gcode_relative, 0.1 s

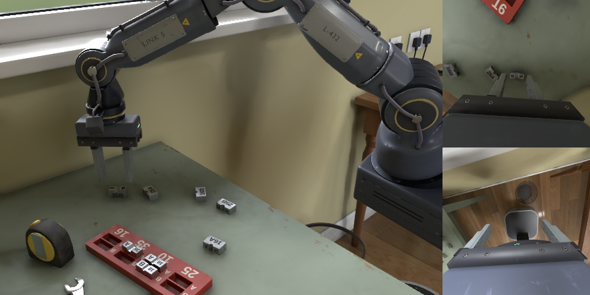R 444 41 255, 0 0 -100, 0 -100 0, 110. L 359 667 54, 0 -1 -100, 59 81 -1, 43. Camera -364 880 474, 76 -48 -45, -54 -84 -1

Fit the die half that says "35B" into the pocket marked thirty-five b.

T2 G91 G1 X0.3 Y-0.2 Z-0.4 A-0.2 B0.0 C0.5 S43.3
